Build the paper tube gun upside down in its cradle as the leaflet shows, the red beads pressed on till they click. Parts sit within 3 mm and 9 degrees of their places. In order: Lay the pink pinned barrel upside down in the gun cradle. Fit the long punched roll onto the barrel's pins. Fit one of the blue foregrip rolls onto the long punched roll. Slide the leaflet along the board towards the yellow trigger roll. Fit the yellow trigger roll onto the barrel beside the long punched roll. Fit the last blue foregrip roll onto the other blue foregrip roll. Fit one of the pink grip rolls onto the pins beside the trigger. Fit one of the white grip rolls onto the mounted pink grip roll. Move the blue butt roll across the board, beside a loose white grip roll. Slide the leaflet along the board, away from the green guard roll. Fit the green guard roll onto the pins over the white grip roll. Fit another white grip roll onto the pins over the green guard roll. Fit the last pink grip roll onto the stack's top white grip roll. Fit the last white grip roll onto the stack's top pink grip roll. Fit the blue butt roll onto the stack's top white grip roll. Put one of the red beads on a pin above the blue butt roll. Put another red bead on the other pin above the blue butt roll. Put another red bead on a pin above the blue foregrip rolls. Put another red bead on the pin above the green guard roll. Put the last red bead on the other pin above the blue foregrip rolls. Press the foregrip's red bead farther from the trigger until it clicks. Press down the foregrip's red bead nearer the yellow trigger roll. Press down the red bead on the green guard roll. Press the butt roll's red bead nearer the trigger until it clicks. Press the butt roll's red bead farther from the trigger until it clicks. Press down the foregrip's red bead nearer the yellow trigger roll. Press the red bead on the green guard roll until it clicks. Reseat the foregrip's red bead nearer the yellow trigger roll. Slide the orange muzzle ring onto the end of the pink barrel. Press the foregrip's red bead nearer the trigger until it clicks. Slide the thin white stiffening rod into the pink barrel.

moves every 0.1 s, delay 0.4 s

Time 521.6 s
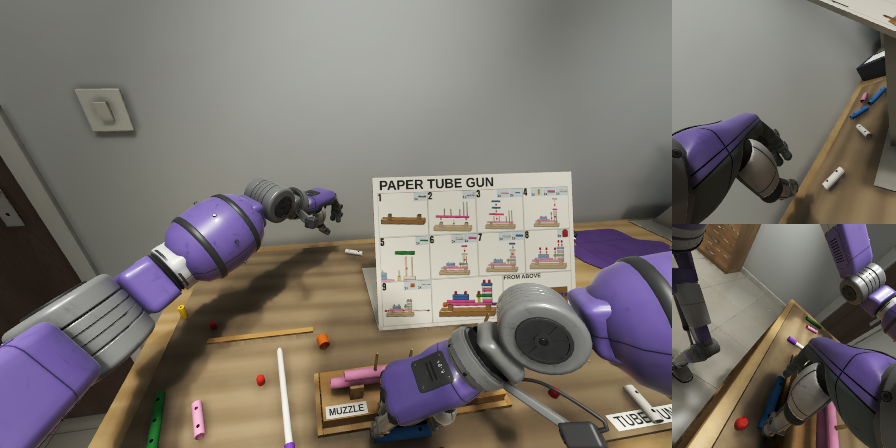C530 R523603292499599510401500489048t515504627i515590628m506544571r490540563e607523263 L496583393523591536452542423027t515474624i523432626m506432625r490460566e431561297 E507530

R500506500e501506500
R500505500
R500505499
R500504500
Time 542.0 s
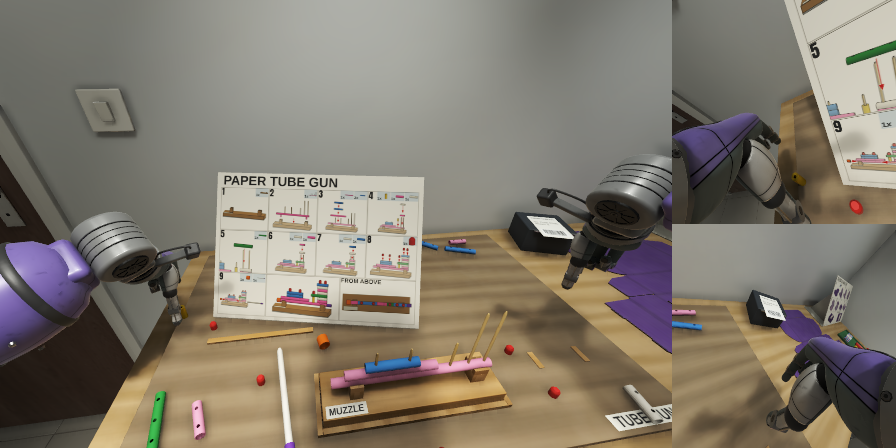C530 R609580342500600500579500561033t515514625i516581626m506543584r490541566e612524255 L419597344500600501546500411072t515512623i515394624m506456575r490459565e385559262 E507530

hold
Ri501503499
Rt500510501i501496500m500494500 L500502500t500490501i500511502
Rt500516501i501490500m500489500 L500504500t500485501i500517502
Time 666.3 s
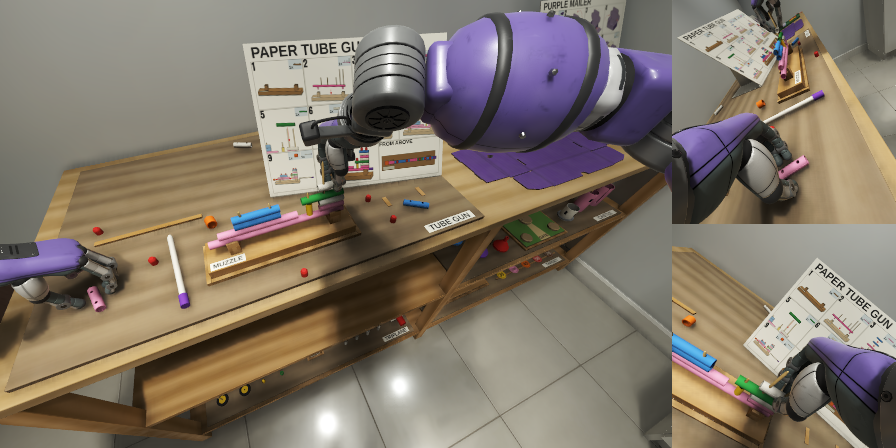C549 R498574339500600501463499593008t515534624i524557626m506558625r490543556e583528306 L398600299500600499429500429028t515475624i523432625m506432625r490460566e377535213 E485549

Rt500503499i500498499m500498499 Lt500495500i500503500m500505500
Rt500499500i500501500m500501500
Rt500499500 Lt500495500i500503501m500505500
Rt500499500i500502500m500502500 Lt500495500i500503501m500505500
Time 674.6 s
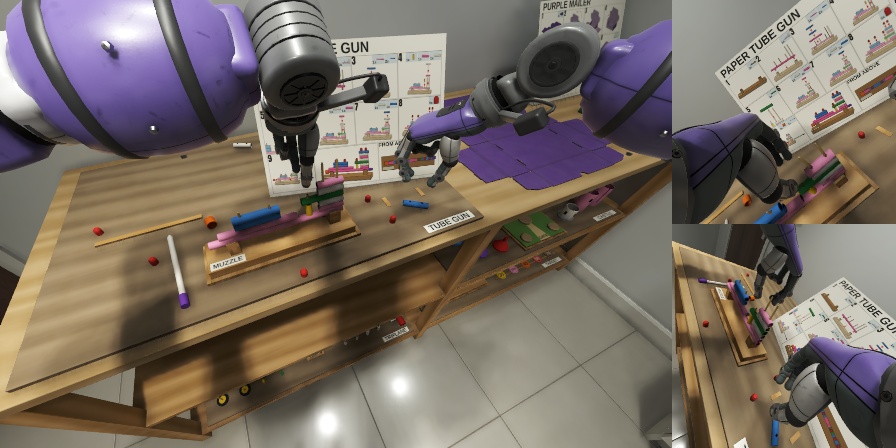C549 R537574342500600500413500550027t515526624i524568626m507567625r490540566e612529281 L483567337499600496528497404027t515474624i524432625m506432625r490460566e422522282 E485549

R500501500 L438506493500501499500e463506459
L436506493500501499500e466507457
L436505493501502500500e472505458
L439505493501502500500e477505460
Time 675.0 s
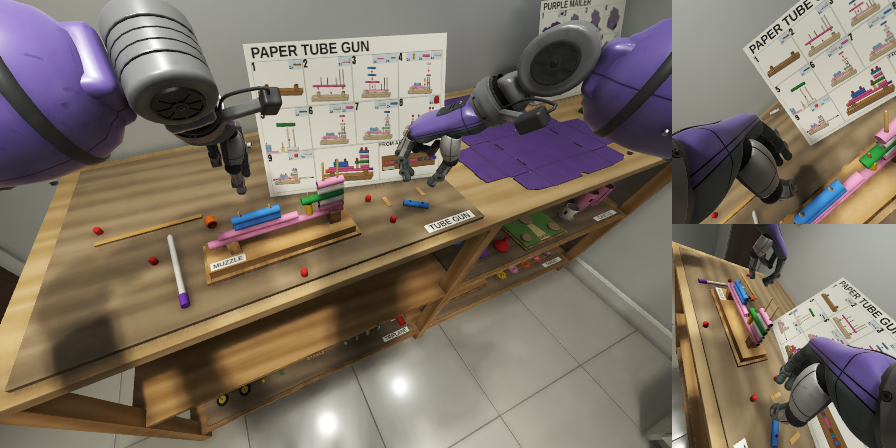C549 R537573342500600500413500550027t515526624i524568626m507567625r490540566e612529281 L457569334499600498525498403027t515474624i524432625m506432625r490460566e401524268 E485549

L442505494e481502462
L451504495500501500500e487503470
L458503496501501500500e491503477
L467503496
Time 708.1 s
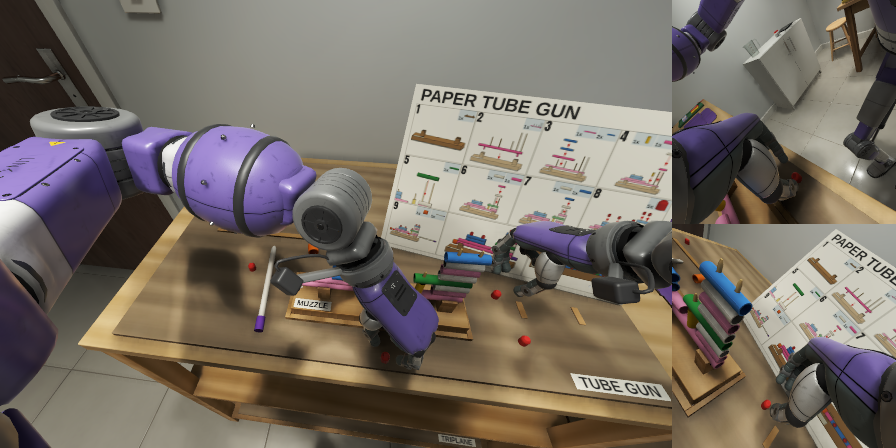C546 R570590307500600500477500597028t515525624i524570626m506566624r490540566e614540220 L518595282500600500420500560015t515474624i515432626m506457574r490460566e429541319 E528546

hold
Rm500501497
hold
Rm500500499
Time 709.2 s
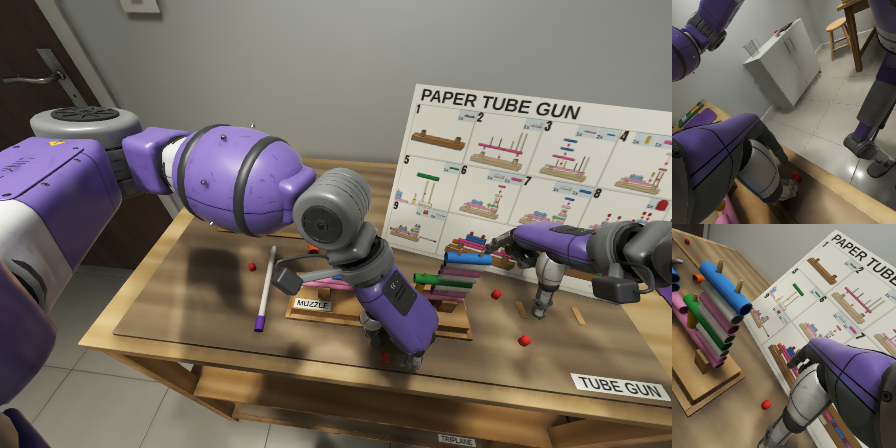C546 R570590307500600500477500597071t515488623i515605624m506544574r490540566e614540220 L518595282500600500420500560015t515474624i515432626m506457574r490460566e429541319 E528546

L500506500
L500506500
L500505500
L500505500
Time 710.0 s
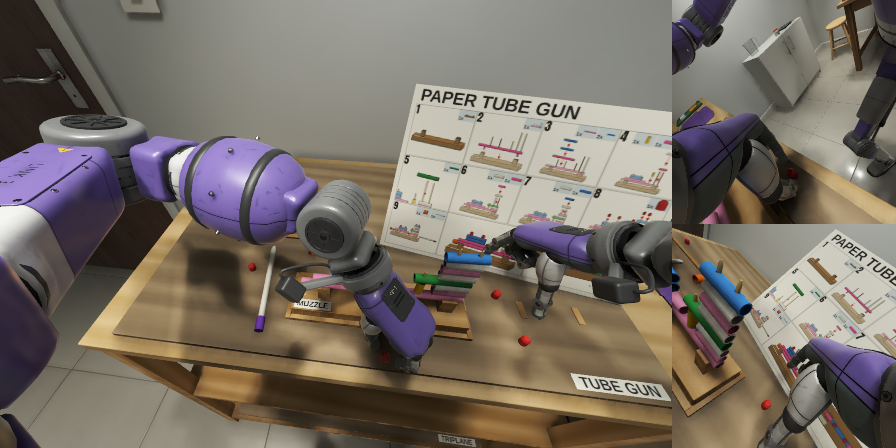C546 R569590307500600500477500597071t515488623i515605624m506544574r490540566e614540220 L518599282500600500420500560015t515474624i515432626m506457574r490460566e429544319 E528546

hold
hold
hold
Li499500499
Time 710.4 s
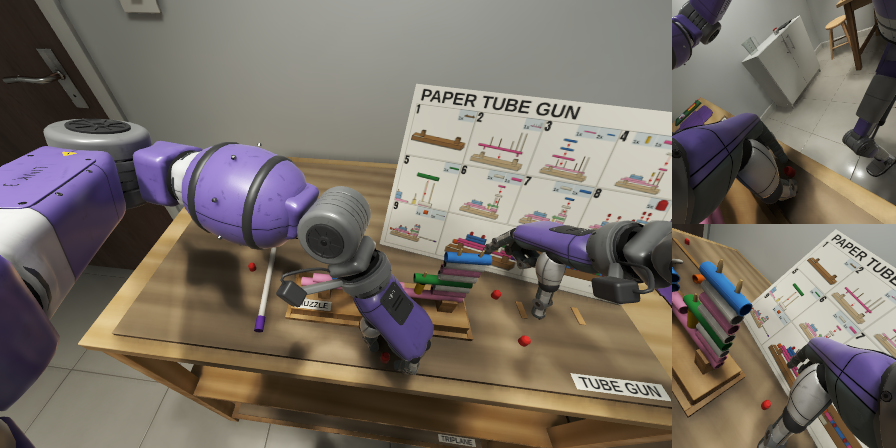C546 R569590307500600500477500597071t515488623i515605624m506544574r490540566e614540220 L518601282500600500420500560015t515474624i515432626m506457574r490460566e430545319 E528546

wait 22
Lt500498500i500501500
Lt500496500i500503500
hold
Lt500496500i500503500
Lt500497500i501503500
Lt499497500i500503500
Lt499497500i500503500
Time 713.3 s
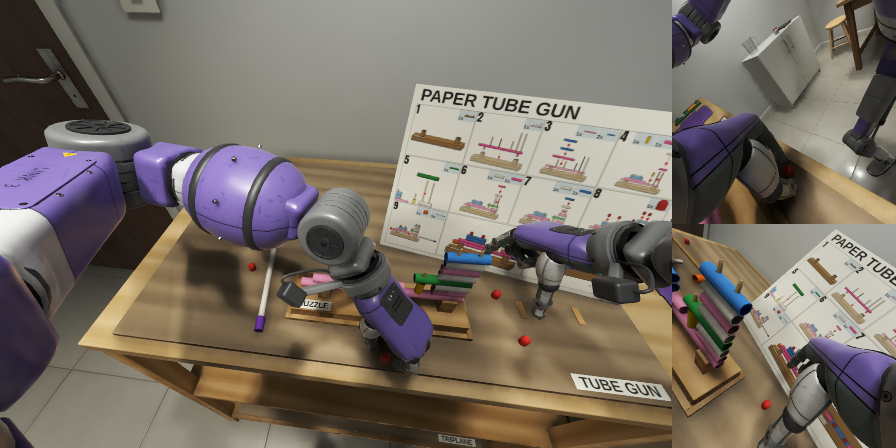C546 R569590307500600500477500597071t515488623i515605624m506544574r490540566e614540220 L518602282500600500420500560012t515472624i515434625m506457574r490460566e430545319 E528546

Lt500497500i500503500
Lt500496500i500503500
Lt500496500i500504500
Lt501500500i500501500
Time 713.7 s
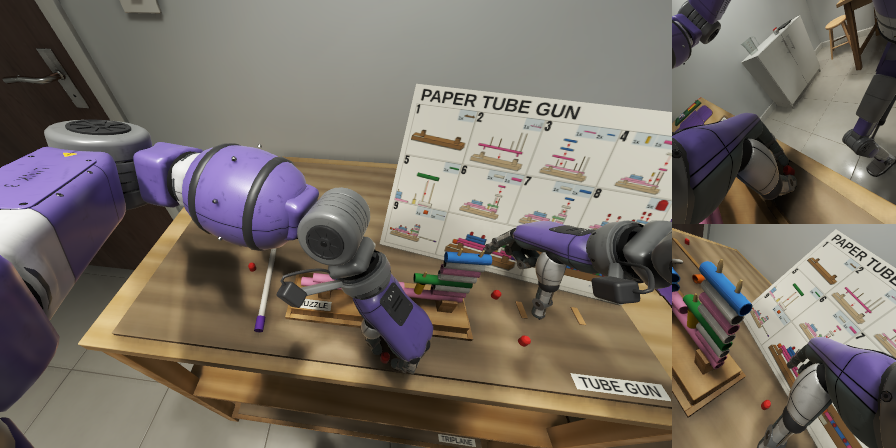C546 R569590307500600500477500597071t515488623i515605624m506544574r490540566e614540220 L518602282500600500420500560006t515468624i516437625m506457574r490460566e430545319 E528546

Lt501496498i501505498m500500499r500500499
Lt501491497i502509497m500500497r500500497
Lt501488496i502511496
L500498500m500500497r500500497
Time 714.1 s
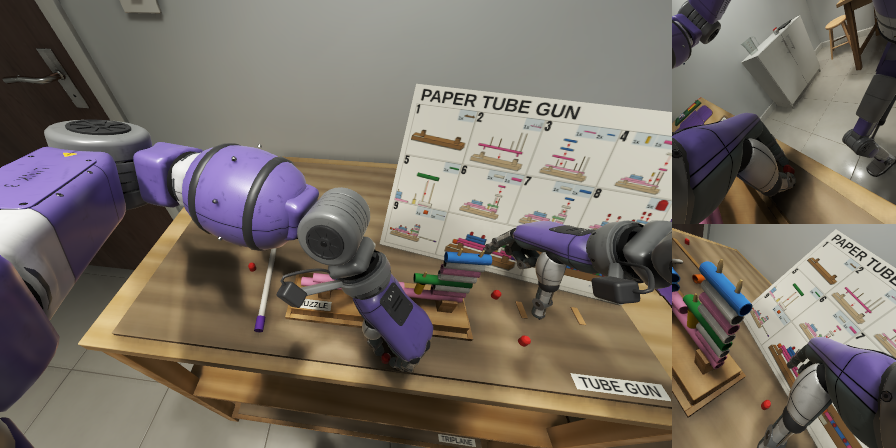C546 R570590307500600500477500597071t515488623i515605624m506544574r490540566e614540220 L518601282500600500420500560002t515465624i516440625m506457574r490460566e430545319 E528546

L502487501500497500500m500500497r500500497
L505474503500493500500m500500497e502486503
L510462506500486500500m500500497r500499497e502478505
L514455510500480500500
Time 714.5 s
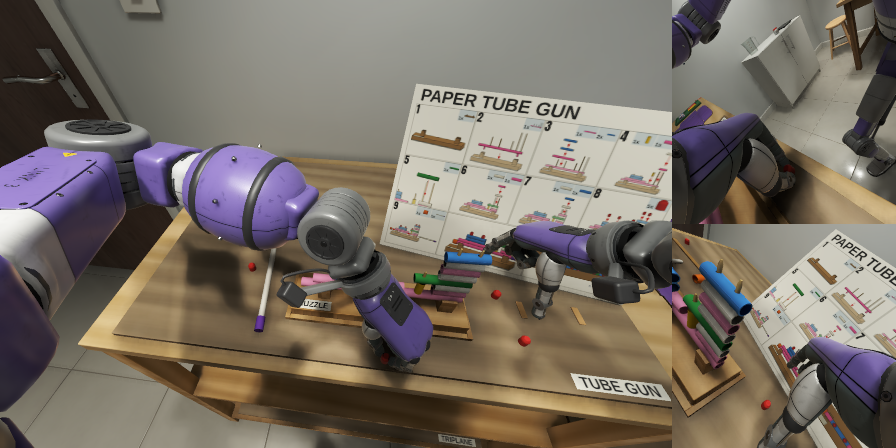C546 R569590307500600500477500597071t515488623i515605624m506544574r490540566e614540220 L518602282500600500420500560000t515464624i516441625m506456572r490460563e430545319 E528546

L518451512500475500500m500500497r500499497
L520451513500473500500
L520453513500471500500m500500497r500499498
L520457513500471500500
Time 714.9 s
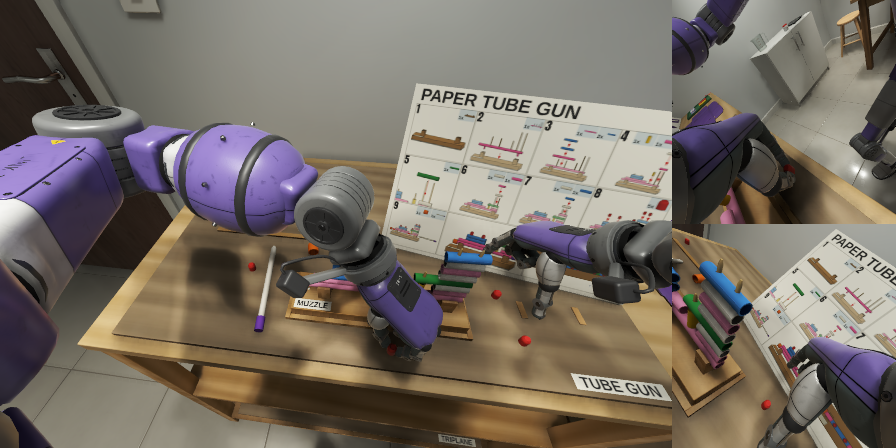C546 R569590307500600500477500597071t515488623i515605624m506544574r490540566e614540220 L520592283500600500414500551000t515464624i516442625m507456568r490459560e430540320 E528546

L520462513500471500500e523473504
L520468513500471500500m500499498r500499499e524473503
L520475513500471500500e527476502
L520479514500471500500e529478500
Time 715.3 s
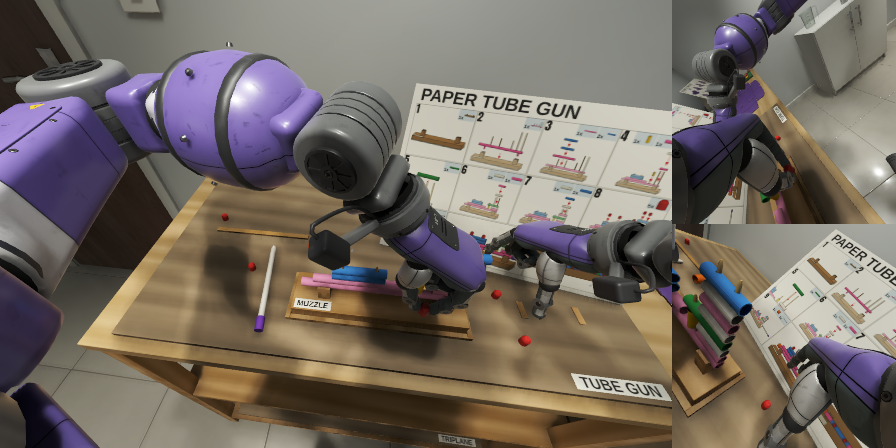C546 R569589307500600500477500597071t515488623i515605624m506544574r490540566e614540220 L527572288500600500401500516000t515464624i516442625m507456565r490458557e435530322 E528546

L519484513500473500500e528481499
L518487512500475500500
L515494509501477500500
L512500507501481500500
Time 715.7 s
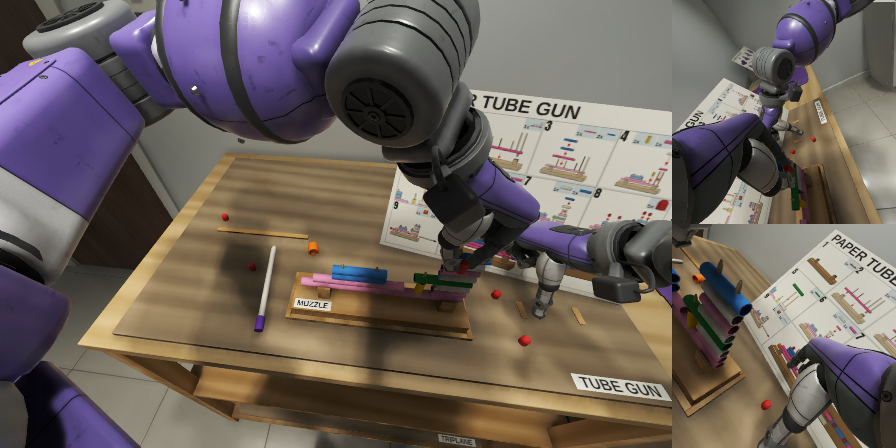C546 R570590307500600500477500597071t515488623i515605624m506544574r490540566e614540220 L536558294500600500403500475001t515464624i516442625m507455563r490457556e445519323 E528546

L507509505501487500500
L504515503500492500500
L501512500500496500500
hold
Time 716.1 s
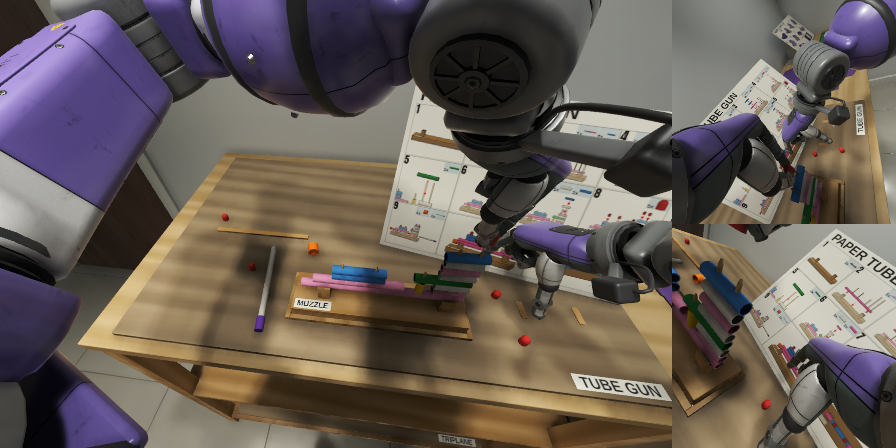C546 R569590307500600500477500597071t515488623i515605624m506544574r490540566e614540220 L543553299500600500418499443001t515464624i516442625m507455563r490457556e457512322 E528546

hold
hold
hold
hold
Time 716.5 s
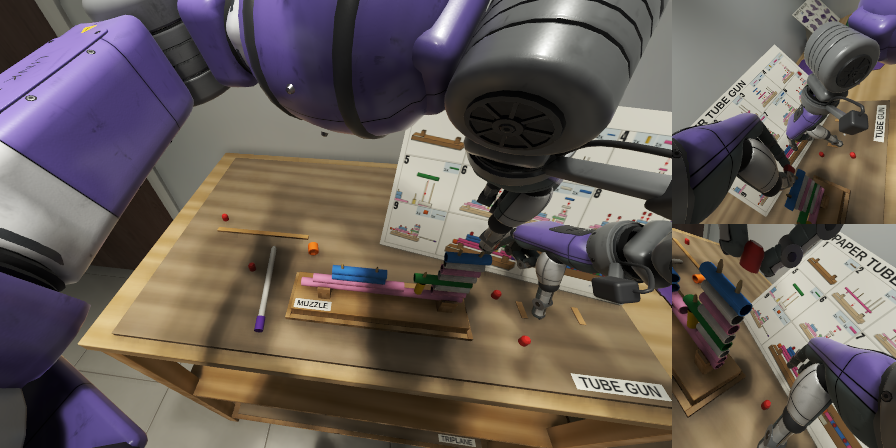C546 R569590307500600500477500597071t515488623i515605624m506544574r490540566e614540220 L545557300500600500427500432001t515464624i516442625m507455563r490457556e462514322 E528546

hold
Rt500502501i499498501
R500501500t500510501i499487502 L499501501
R500504500t500515501i500482502 L498502501500500501500
R500506500 L498503501
R500506500i500490499 L499503500
R500506500i500490500 L500504500
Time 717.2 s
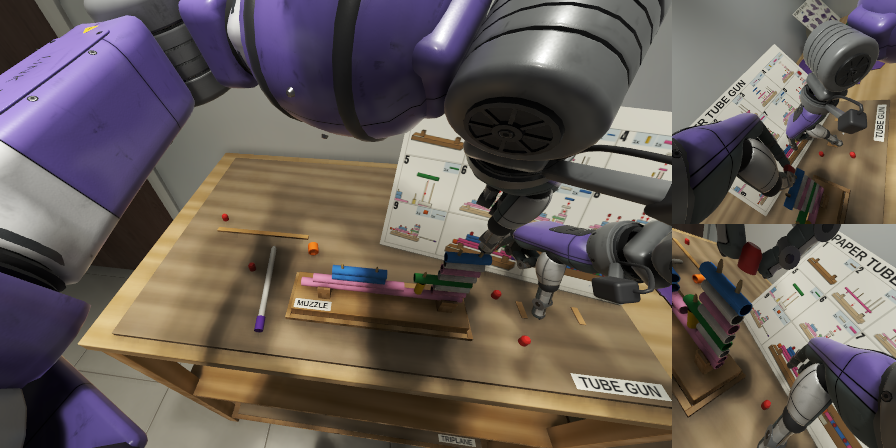C546 R569590307500600500477500597071t515489623i515605624m506544574r490540566e614540220 L545557300500600500427500432001t515464624i516442625m507455563r490457556e462514322 E528546

R500506500t500502498i500488500 L500504500
R500506500t500508499i500488500 L500504500
R499506501t500512500i500489500 L500503500
R499506501t500512500i500494500 L500502500
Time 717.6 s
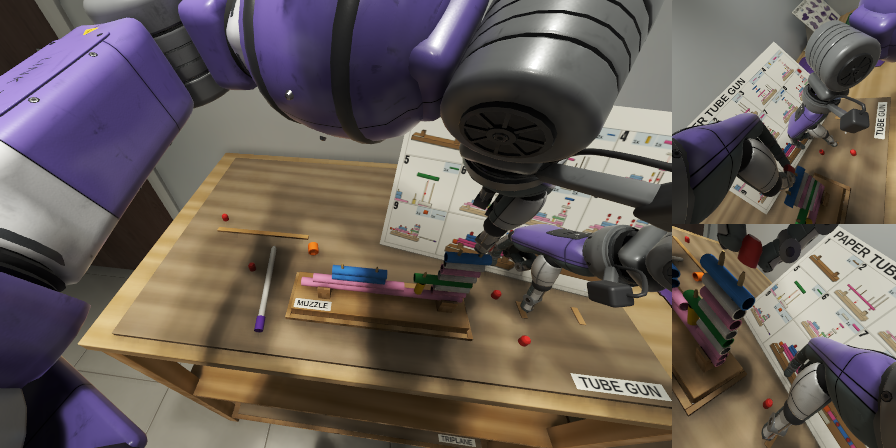C546 R570592307500600500477500597045t515505626i515586625m506544574r490540566e614541220 L544558300499600500427499432001t515464624i516442625m507455563r490457556e461514322 E528546

R500506500t500511500i500497500 L500502500
R501506500t500510500 L500502500
R500506500t500501500i500495499 L500502500
R500505500t501504499i501491498m500500497r500501498 L500502500
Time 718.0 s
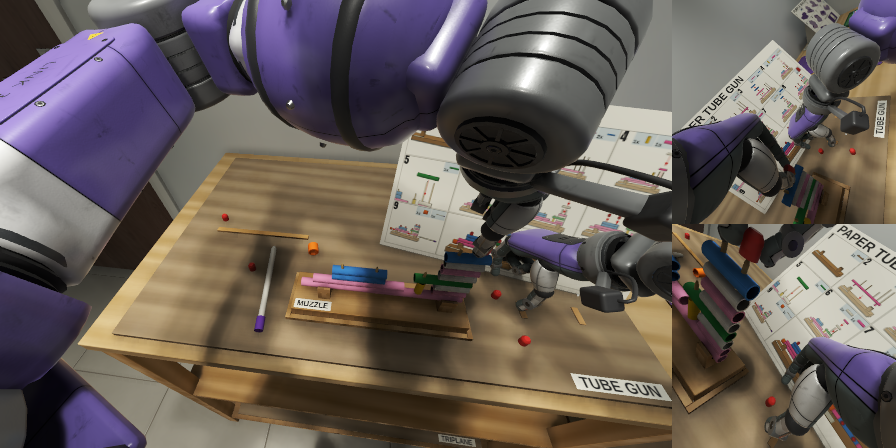C546 R569594307500600500477500597031t515512624i515571626m506544574r490540566e614542220 L544560300499600500427499432001t515464624i516442625m507455563r490457556e462515323 E528546

R500505500t500503500i500501500m499500500r500501500 L500503500
R500505500t500504500i500499500m500500501
R500506500t500500501i499504501r500500501
R500505500t500500501
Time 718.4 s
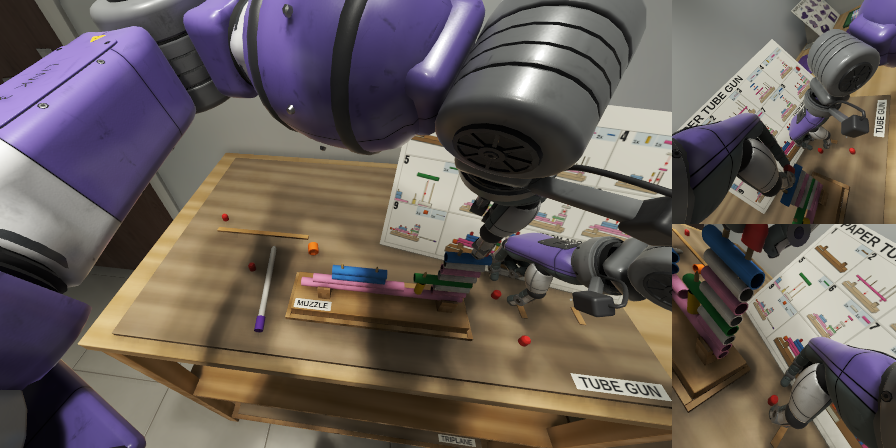C546 R569597308500600500477500597018t515523624i515568625m506543574r490540566e614543220 L544561300499600500427499432001t515464624i516442625m507455563r490457556e462515323 E528546

R500505500
R500505500t500501500i500501500
R500506500
R500505500
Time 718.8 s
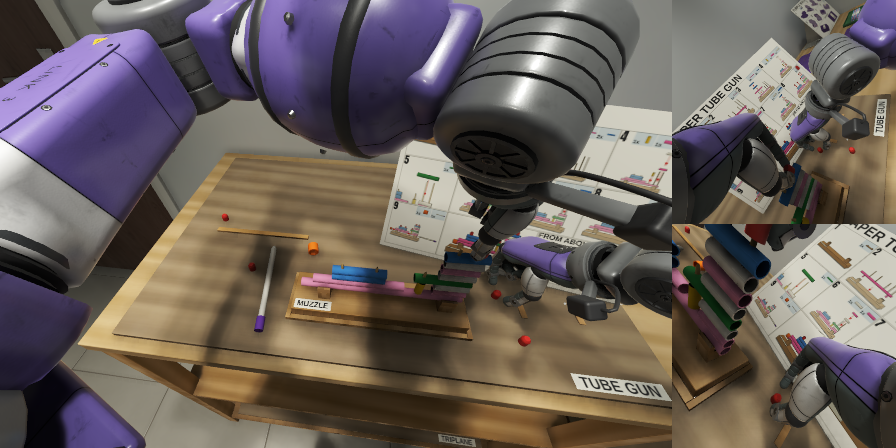C546 R569599308500600500477500597014t515526624i515565625m506543574r490541566e613544220 L544562300499600500427499432001t515464624i516442625m507455563r490457556e462516323 E528546

hold
R500500500
hold
Rt500502499 Lt502489497
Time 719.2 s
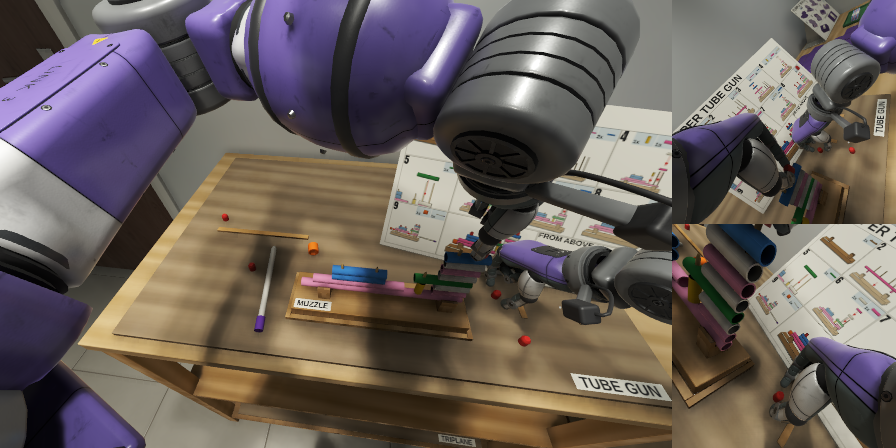C546 R569601308500600500477500597015t515526625i515567625m506544574r490541566e613545220 L544562300499600500427499432001t515464624i516442625m507455563r490457556e462516323 E528546

Rt500506500i500495500 Lt501495499i501505499
Lt500501500i500499500
Rt500504500i500495500
Rt500505500i501495500 Lt500502500i500499500
Rt500505500i501495500 Lt500502500i500498500
Rt500505500i501495500 Lt500503500i500497500
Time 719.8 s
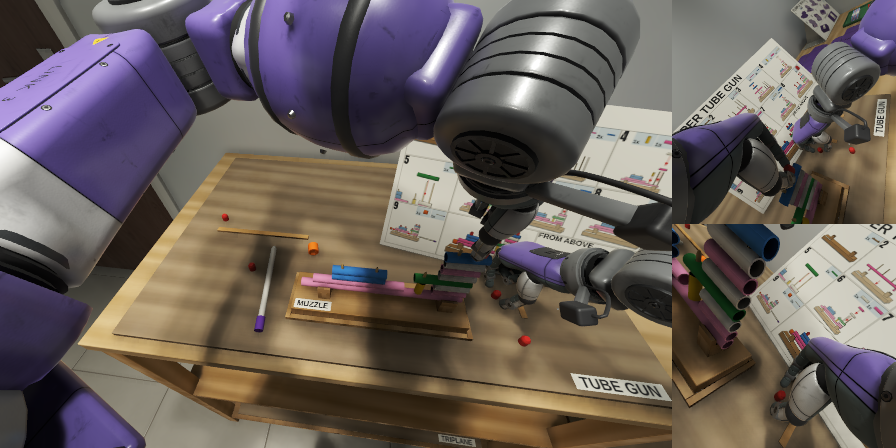C546 R569601308500600500477500597012t515528624i515567625m506544574r490541566e613546220 L544562300499600500427499432001t516464624i516441625m507455563r490457556e462516323 E528546

Rt500502499i500498499 Lt500506500i499494500m500500502r500502504
Rt500506498i500494498m500500499r500500499 Lt500506500m500501507r500503506
Rt500511496i501489496m500500497r500500497 Li499496500m500501509r500502508
Rt501513496i502487496
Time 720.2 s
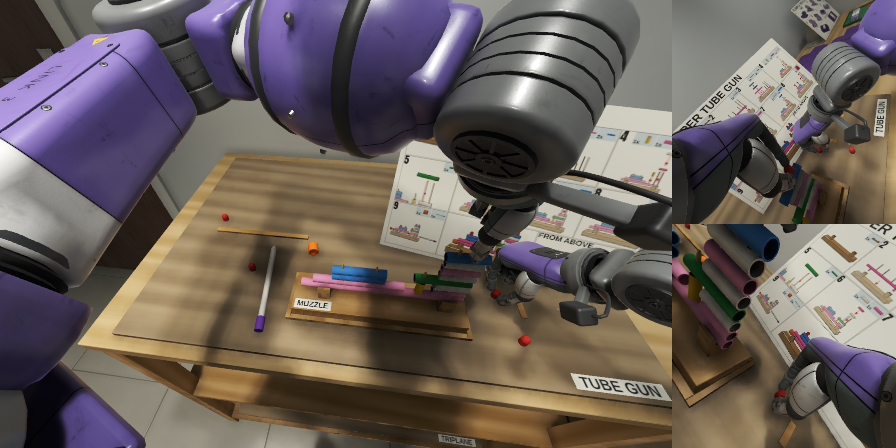C546 R569601308500600500477500597003t515534625i516560626m506544574r490541566e613546220 L544562300499600500427499432005t515467624i516439625m507455563r490457556e462516323 E528546

R500491500m500500497r500500497 L496496502500501500500t500501500m499499503r500500504
R500477500m500500497r500500497 L490488505500503500500m499500502
R498462500t502511497i502490497m500500497e503481501 L477490512500506500500m500500502e465497500
R494452499t501507498i501494498m500500497r500500497 L464501518500510500500e446505500
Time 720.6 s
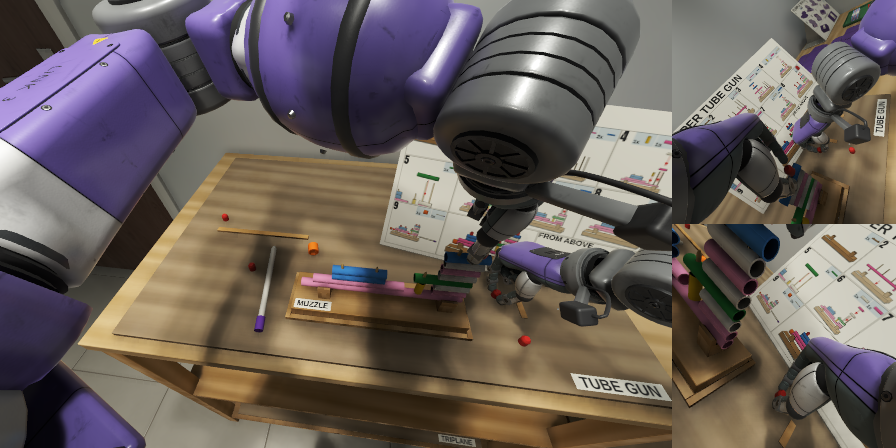C546 R569601308500600500477500597001t515536624i516559625m506544573r490541564e613546220 L544562300499600500427499432013t515473624i515433625m507456569r490460562e462516323 E528546

R488443498t501506498i501495498m500500497 L454512524499513500500m500500502
R481441496500500500500m500500497r500501498 L449517526499514500500m500500501
R474442494t501508498i501493498 L448518527500514500500
R469445493t501509497i501491497m500501498r500501499e496472517 L448519526500514500500
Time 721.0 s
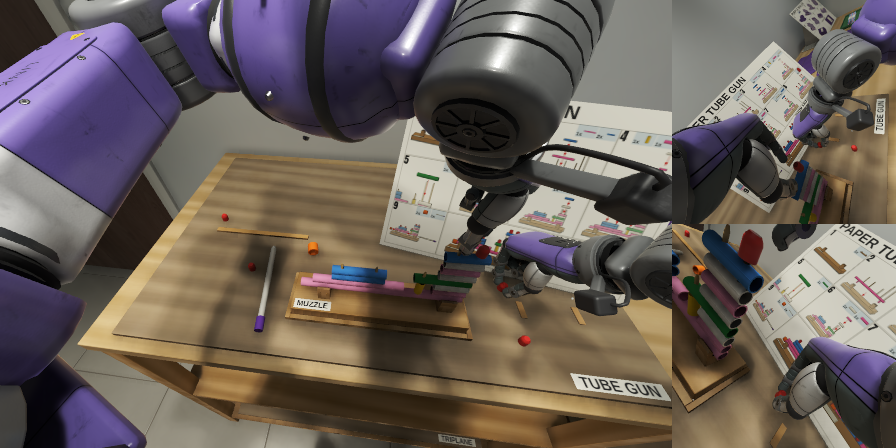C546 R569593308500600500477500597000t515536624i516558625m507544569r490541561e614542220 L540558302499600500424499435015t515474624i515432625m506456573r490460566e455515323 E528546

R464451492t501510497i501490497m500501498r500501498 L448519526500515500500
R460461492t501511496i502489496m500501498 L448519527500515500500
R458475491t501510497i502490497 L448519527500514500500
R460489491t501511496i502489496m500500499 L448519528500514500500
